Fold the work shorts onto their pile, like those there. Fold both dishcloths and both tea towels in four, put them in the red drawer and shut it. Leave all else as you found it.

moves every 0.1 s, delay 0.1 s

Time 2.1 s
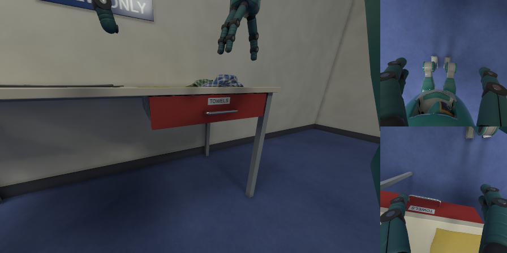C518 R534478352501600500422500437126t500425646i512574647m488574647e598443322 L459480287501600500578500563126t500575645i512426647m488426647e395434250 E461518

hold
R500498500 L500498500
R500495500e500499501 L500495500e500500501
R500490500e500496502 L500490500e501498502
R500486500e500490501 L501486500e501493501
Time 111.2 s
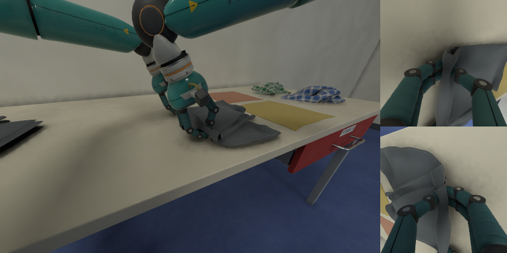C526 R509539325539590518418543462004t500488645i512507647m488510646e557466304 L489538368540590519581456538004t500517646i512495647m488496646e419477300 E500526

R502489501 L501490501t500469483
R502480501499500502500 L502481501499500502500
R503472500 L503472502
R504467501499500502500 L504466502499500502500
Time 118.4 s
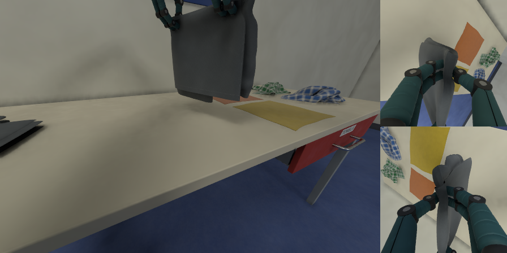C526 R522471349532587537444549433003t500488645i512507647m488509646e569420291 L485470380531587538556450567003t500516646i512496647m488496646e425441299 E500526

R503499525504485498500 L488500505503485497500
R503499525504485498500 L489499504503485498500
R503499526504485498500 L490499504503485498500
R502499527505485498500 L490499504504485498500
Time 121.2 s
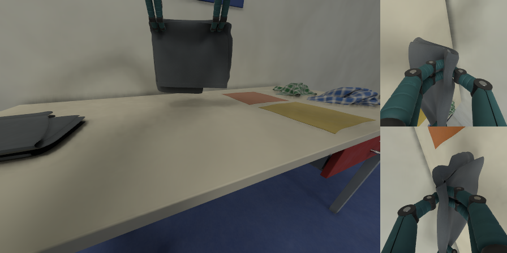C526 R521471386499577564500564423003t500488645i512508647m488509646e574431295 L473471385500576565500435576003t500516646i512496647m488496646e420439297 E500526

B494533523
B494534524
B493536525
B493537525
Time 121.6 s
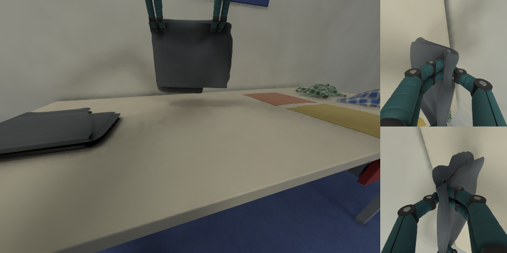C526 R521471386499577564500564423003t500488646i512508647m488509646e574431295 L473471385500576564500436576003t500516646i512496647m488496646e420439297 E500526

B493537526
B493538527
L500500500500499500500 B493538526
B493537525
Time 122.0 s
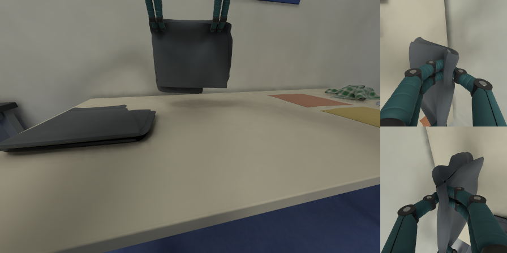C526 R521471386500577564500564423003t500488646i512508647m488509646e577431295 L473471385500576565500435576003t500516646i512496647m488496646e423439298 E500526

B493536525
B494534525
B494533524
B494532522
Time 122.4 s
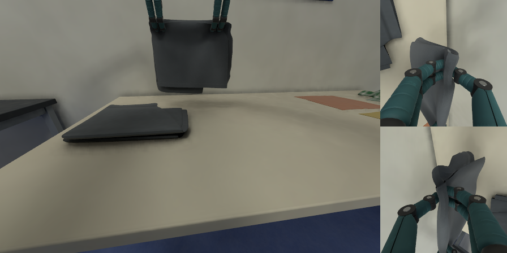C526 R521471386500577564500564423003t500489645i512508647m488509646e574431295 L473471385499576564499436576003t500516646i512496647m488496646e420439297 E500526

B495530520
B495527519
B495523517
B496521514
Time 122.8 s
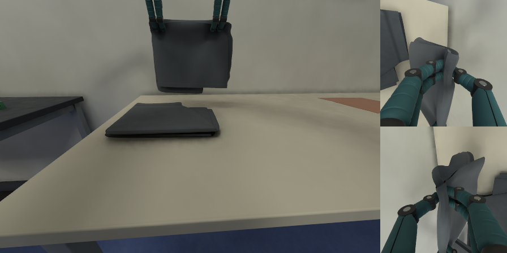C526 R521471386500577564500564423003t500489645i512508647m488509646e576431295 L473471385500576564499436576003t500516646i512496647m488496646e422439298 E500526

B497518512
B498514510
B498511508
B499508506
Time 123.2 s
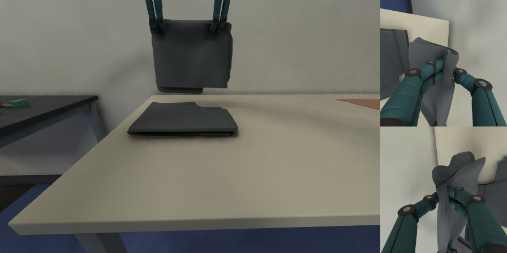C526 R521471386500577564500564423003t500489645i512508647m488509646e575431295 L473471385500576564499436576003t500516646i512496647m488496646e421439297 E500526

L501499499
hold
hold
hold
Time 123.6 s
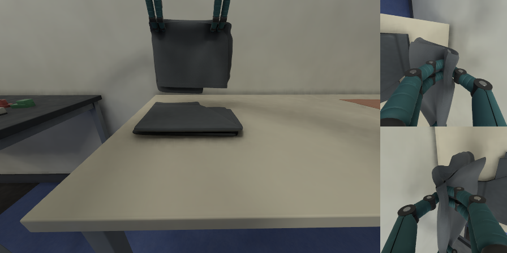C526 R521471386500577564500564423003t500489645i512508647m488509646e574431295 L473471385499576564499436576003t500516646i512496647m488496646e420439297 E500526

hold
hold
hold
hold
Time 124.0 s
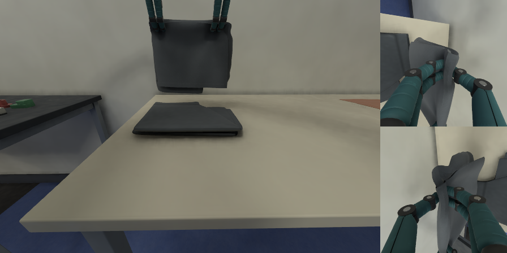C526 R521471386499577564500564423003t500489645i512508647m488509646e574431295 L473471385499576564499436576003t500516646i512496647m488496646e420439297 E500526

hold
hold
hold
hold
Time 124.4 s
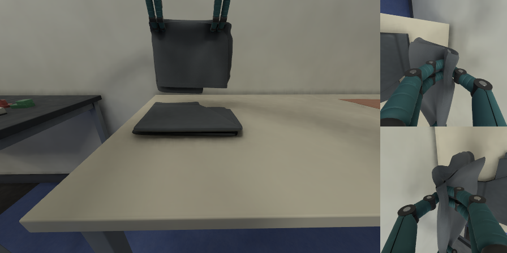C526 R521471386499577564500564423003t500489645i512508647m488509646e574431295 L473471385499576564499436576003t500516646i512496647m488496646e420439297 E500526

hold
hold
hold
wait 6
R498505506 L498505505
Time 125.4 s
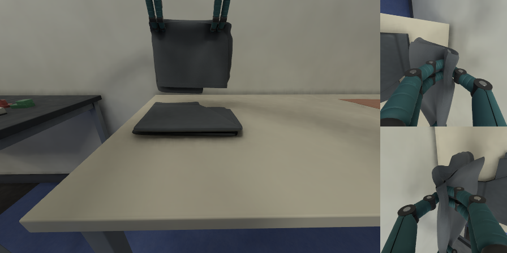C526 R521471386499577564500564423003t500489645i512508647m488509646e574431295 L473471385499576564499436576003t500516646i512496647m488496646e420439297 E500526

R496511512 L496511511
R495518515500499500500 L495519514
R494521514 L494522513
R496522507 L495523506500499500500
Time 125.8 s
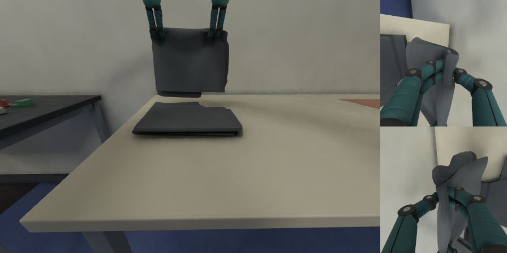C526 R519478391499577564501564423003t500489645i512508647m488509646e569436298 L471478391499577564499436577003t500516646i512496647m488496646e421443298 E500526

R497522499 L497521499
R499521488 L499521489
R501521481 L500521481
R501519476 L500520477
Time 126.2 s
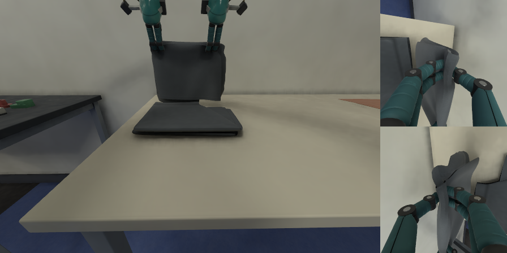C526 R519487389499577564501564423003t500489645i512508647m488509646e571438298 L471487388499577564499436577003t500516646i512496647m488496646e418446298 E500526

R501519475 L500519475
R501519475 L501519475500500500500
R501518476500500500500 L501518477501500500500
R501517476 L500517477
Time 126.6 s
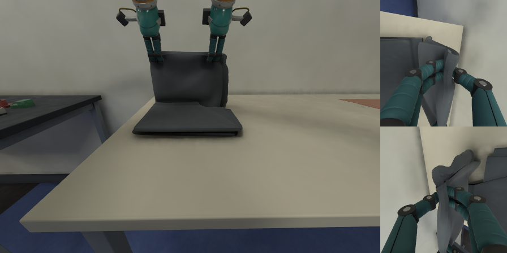C526 R519495378499576565501565424003t500489645i512508647m488509646e578439297 L471495377499576565499435576003t500516646i512496647m488496646e411449296 E500526

R501516476501500500500e509499497 L500516476
R500516476e508498497 L500516476500500500500e491501496
R500515476 L500516476
R501516476 L501515476501500500500
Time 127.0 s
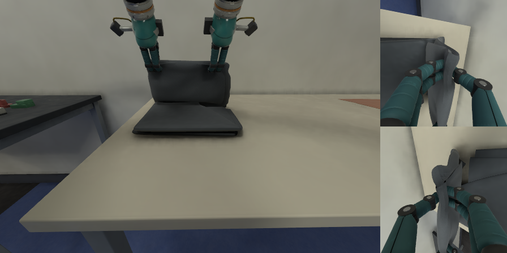C526 R519503366499575566501566425003t500488645i512508647m488509646e584439295 L471503365499575566499434575003t500516646i512497647m488496646e405451294 E500526

R501517476 L500517476
R501517476501500500500 L500516477501499500500
R501517476 L501517477
R501517477501500499500 L501518476501500500500
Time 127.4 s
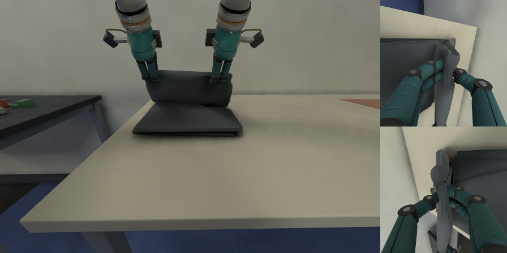C526 R519510356499575566501566425003t500488645i512508647m488509646e586441295 L471510356499574567499433574003t500516646i512497647m488496646e402453293 E500526

R501516477501500500500e500505501 L500517476
R500517476501500500500e501505501 L500517477501500500500e497506499
R501516477501500500500e502507501 L500516478
R500512482e501505501 L501512483
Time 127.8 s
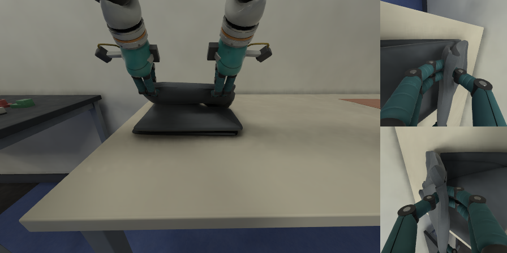C526 R520518345498573568501568427003t500488645i512508647m488509646e588445295 L471518344499573568499432573003t500516646i512497647m488496646e400458293 E500526

R500510488 L500510488500500500500
R500504495 L500503495
L500501498
hold
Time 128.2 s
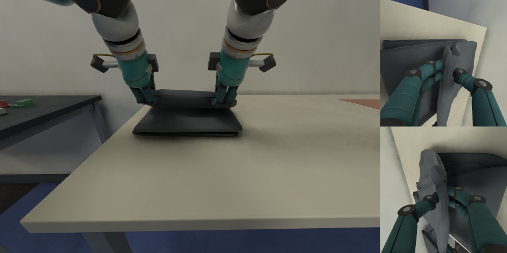C526 R520521342499574568501568427003t500489645i512508647m488509646e588446296 L471521341499573568499432573003t500516646i512497647m488496646e400459293 E500526

hold
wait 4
R500500499501500500500 L500500499
R500502496 L500502497
R500506492 L500506493
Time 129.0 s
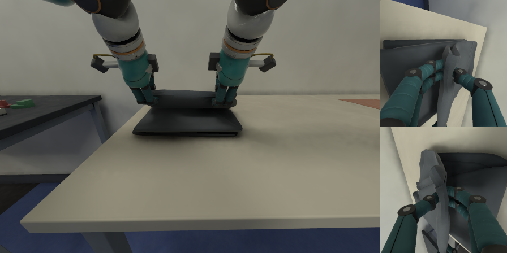C526 R520521342499573568501568427003t500489645i512508647m488509646e588447296 L472521341499573568499432573003t500516646i512497647m488496646e400460293 E500526

R500509489501500500500 L499509488501500500500
R500512486502500500500 L499512485502500500500
R500512484 L500513484502499500500
R500513483501500500500 L500513484502499500500
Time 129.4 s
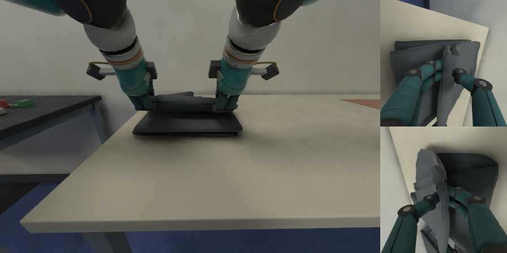C526 R519526336499572570501570428003t500488645i512508647m488509646e587451297 L471526336499572569499430572003t500516646i512497647m488496646e400464293 E500526

R500513484502500500500e494509504 L499512484502500500500
R500512485502500500500 L499512485e501508501
R500509488 L499510488501500500500e502505501
R500506492501500500500 L500505493
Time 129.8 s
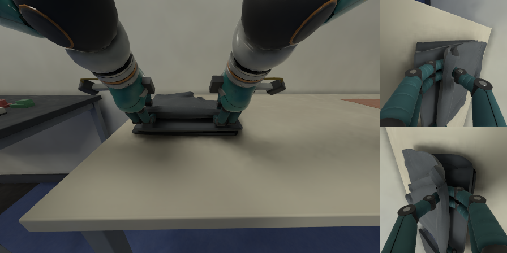C526 R519530330498570571501571430003t500488645i512508646m488509646e585453298 L471530330499570571499429570003t500517646i512497647m488496646e401467293 E500526

L500504496
L500502498
hold
hold
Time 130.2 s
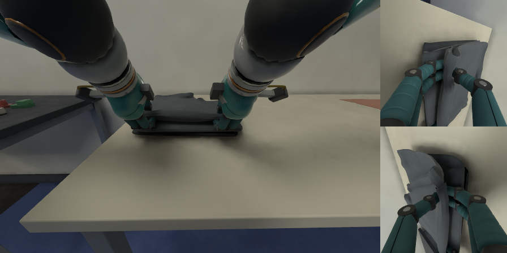C526 R519532329498569572501572431003t500488645i512508647m488509646e585455299 L471532328499570572499428570003t500517646i512497647m488496646e401468293 E500526

hold
Rt500524486i500481490m500483491 L500500500500500500500t500472485i500519489m500517490
R500499501t500509494i500496496m500497496 L499499501t500487493i500502496m500501497
R500498501t500490499i500514500m500513500 L499499502t500505499i500483500m500485500
R500497501t500483501i500520501m500518501 L500499502t500513500i500478500m500479501
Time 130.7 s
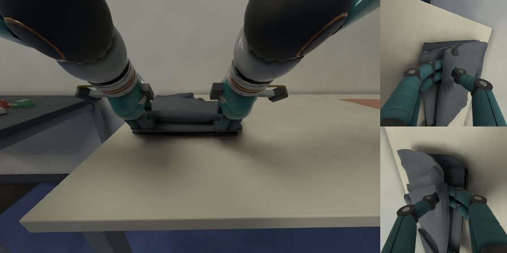C526 R519532329498570572501572430008t500487644i512511646m488513645e585455298 L471531328499569572499428569007t500516645i512492646m488492645e401468293 E500526

R500497501t500482501i500520500m500518501 L500499501t500515501i500476501m500478501
R500498502t500489501i500515500m500515501 Li500478500m500478500
R500500502t500497500i500512500m500513501 L500502501t500503500i500481500m500481500
R500500501i500510501m500511501 L500502501i500483501m500483501
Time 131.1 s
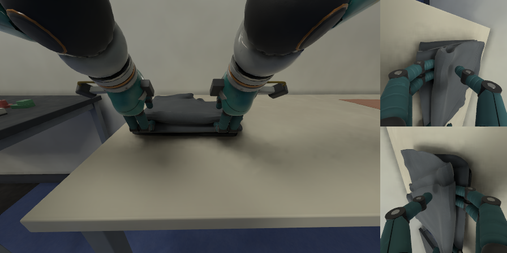C526 R519530330498569572501572431039t500470646i512527645m488526645e585454298 L471530329499569572499428569037t500530646i512476644m488476644e401467293 E500526

R500500501 Lt500499500i500484502m500484502
R500501501 L499503499
Ri500506502m500507502 Li500487502
Lm500488502
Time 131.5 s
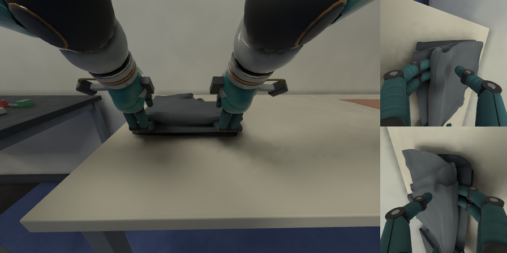C526 R519529330498570572501572430042t500471646i512529645m488529646e585454298 L471529330499569572499428569041t500529646i512472645m488472645e400466293 E500526

R500502500i500505502 Li500488502m500488503
Ri500504502
R500503499m500505502 L500505498m500489503
R500503493 L500506492i500490503
R500503486i500504501 L500506484
R499503479i500504501m500505501 L501506476
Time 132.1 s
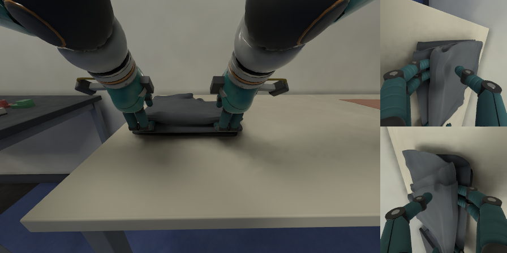C526 R519529328498569572501572431041t500471646i512529647m488529647e585454298 L471529328499569572499428569040t500529646i512472646m488472647e401467293 E500526

R499503474i500503501e491505503 L501506473
R500501476i500500499m500501500e492503503 L500505475
R502498480499500500500i500497499m500496499e496500501 L500499480499500500500i500505499m500505499
R503494483493500499500i500496499m500495499 L499494484493500500500i500509498m500510498
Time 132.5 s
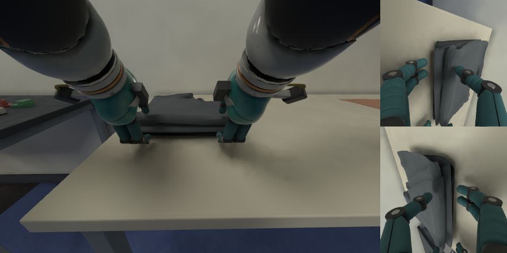C526 R519530319498570572501572430045t500471646i512532648m488533648e583455299 L471530318499570572499428570050t500529646i512462649m488461648e402470294 E500526

R503486487488500499500m500496499 L498486488488500500500i500509499e494478497
R503481492486500500500 L497481492486500500500i500505499m500505499
R502479496486500500500 L497479495486500500500
R502478500487500500500 L496478498487500500500
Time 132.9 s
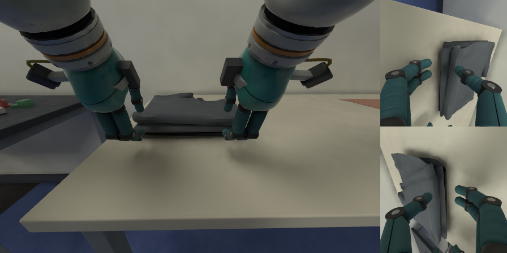C526 R521524312499581559501559419040t500471646i512528647m488528647e589446295 L470524312499581559499441581041t500529646i512471647m488471647e399460292 E500526

R502478502488500500500 L495478501488500500500m500501500
R503478503489500500500e511480489 L495478503489499500500
R504478504490500499500 L495478504490500500500
R505477506490500499500 L495478505490500500500
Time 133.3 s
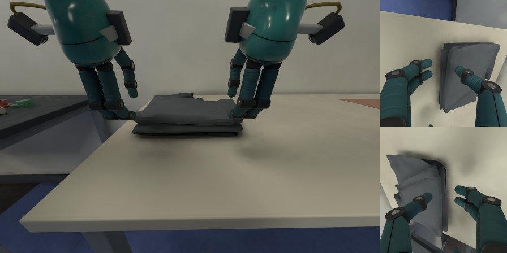C526 R522514313499590543501543410040t500471646i512528647m488528647e594438290 L468514312499590544499456590040t500529646i512472647m488472646e394451288 E500526

R506477508490500500500 L494478507489500500500
R507476510490500500500 L494476510490500500500
R508476511490500500500 L494475512490500499500
R508475513490500500500 L493475513490500499500e500487496
